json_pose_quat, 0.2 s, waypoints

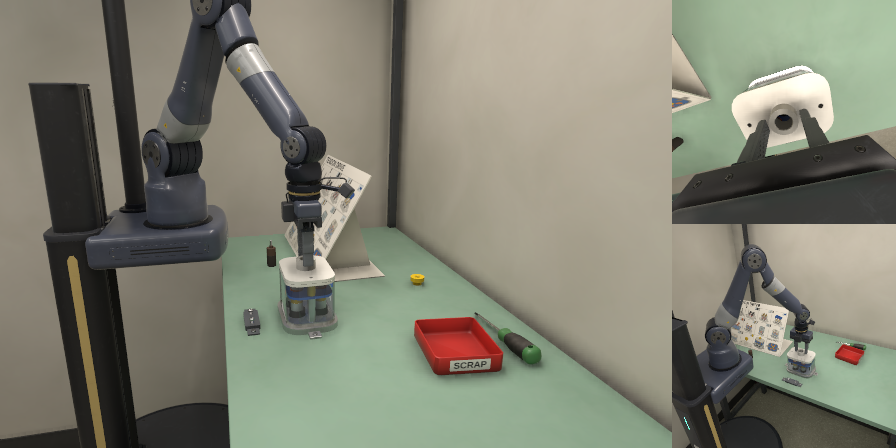R 328 -295 956, 0 0 -100, 0 -100 0, 46. Base. Camera 174 -1201 1276, 23 94 -27, 97 -23 0
{"arm": {"position": [0.328, -0.295, 0.956], "rotation": [0.000, 1.000, 0.002, 0.000], "gripper": 0.046}, "base": [0.000, 0.000, 0.000]}

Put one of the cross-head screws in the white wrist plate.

{"arm": {"position": [0.307, -0.298, 0.974]}}
